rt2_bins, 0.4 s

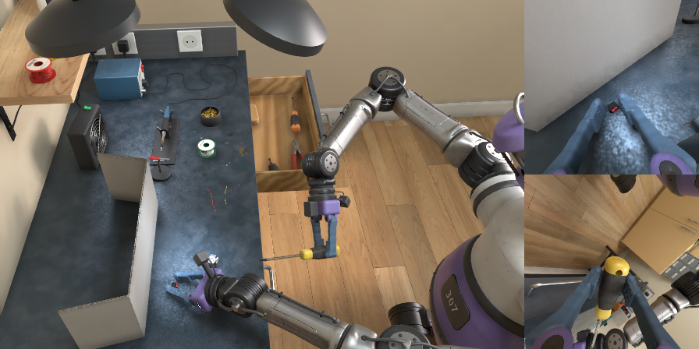R 449 -137 142, 0 73 -68, -39 62 68, 31. L 804 -71 136, 77 -45 -45, -51 -86 0, 21. Camera 648 553 1127, -5 -70 -72, -100 7 0

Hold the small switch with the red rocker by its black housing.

0 128 128 128 128 128 128 230 130 127 128 128 128 128 199
